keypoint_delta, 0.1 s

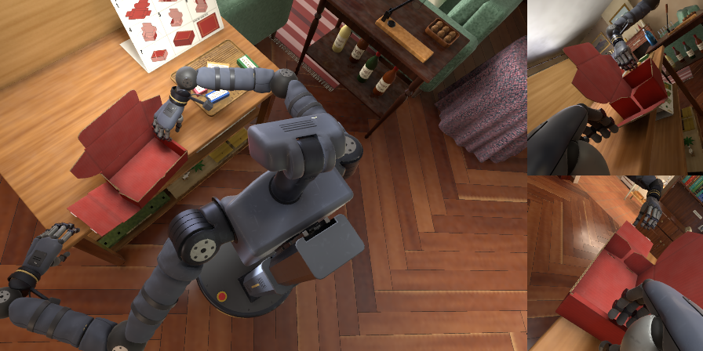R -159 1043 569, -2 100 -1, -59 -2 -81, 29, tips 15 24 125, 21 69 125, 4 68 125, -13 69 121, -28 72 109. L -422 1058 178, 14 88 45, -27 47 -84, 66, tips 15 -7 124, 21 -87 125, 4 -88 125, -12 -88 122, -28 -90 109. Base. Camera 1917, 15 91 38, 99 -16 0

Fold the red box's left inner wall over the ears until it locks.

R498515501510498509500500495t500500499i500500500m498518506r500500500l500500500 L497530508502502497507497503t500501500i500501500m500500500r500500500l500500500 B500500500
